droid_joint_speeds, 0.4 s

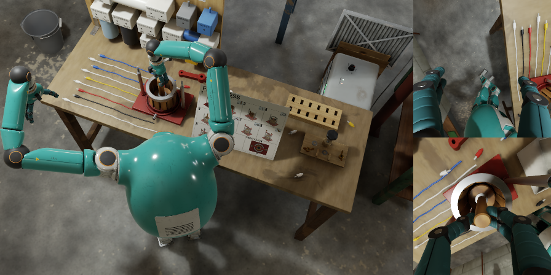R joints 147 40 -122 89 -40 69 26, 468 -42 208, -2 -2 -100, -89 -46 3, 17, tips 0 -19 145, 12 15 147, -12 15 146. L joints 110 108 -67 98 -68 114 -30, 361 469 315, 1 0 -100, 64 -77 1, 126, tips 0 75 145, 12 -74 147, -12 -74 147. Torso joints 456. Base. Camera -609 12 1771, 42 -12 -90, -22 -98 3

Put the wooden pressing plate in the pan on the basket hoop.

[-0.03, -0.01, -0.01, 0.01, -0.02, -0.04, 0.01, 0.98, 0.000, 0.000, 0.000, 0.000, 0.000, 0.000, 0.000, 0.000, 0.000, 0.00, 0.00, 0.00, 0.00, 0.00, 0.00, 0.00, 0.00, 0.000, 0.000, 0.000, 0.000, 0.000, 0.000, 0.000, 0.000, 0.000, 0.000, 0.000, 0.000, 0.000]
